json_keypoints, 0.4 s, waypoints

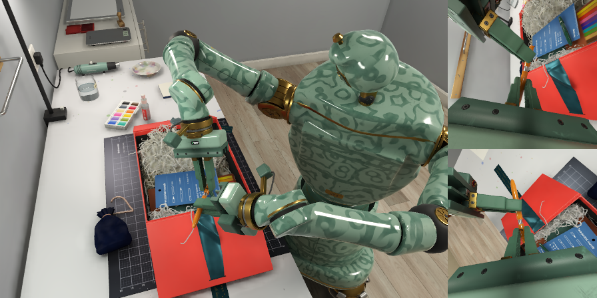R 561 -247 211, 29 33 -90, 25 -93 -26, 10. L 613 -227 204, -4 -88 -48, -16 48 -86, 11. Camera 988 28 774, -65 -36 -67, -48 88 0
{"right": {"points": [525.9, -286.7, 318.8, 557.0, -233.3, 214.8, 564.6, -261.2, 207.0]}, "left": {"points": [617.1, -121.8, 261.1, 610.4, -219.6, 190.3, 615.1, -234.3, 216.8]}}

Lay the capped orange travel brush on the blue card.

{"right": {"points": [526.3, -286.7, 318.4, 558.6, -237.8, 213.2, 563.6, -256.5, 208.0]}, "left": {"points": [611.9, -123.7, 261.3, 606.2, -224.2, 195.2, 609.3, -233.7, 212.4]}}
